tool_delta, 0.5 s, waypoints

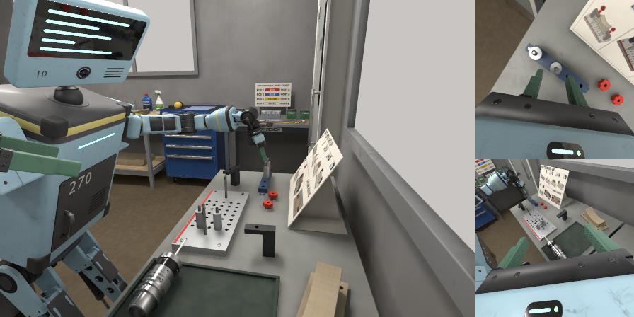R -269 118 367, 63 43 64, 71 -1 -70, 110. L 112 386 1176, 30 95 5, 19 -1 -98, 45. Base. Camera 508, -1 32 95, 100 2 0

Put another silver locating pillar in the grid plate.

L498501562501501499500
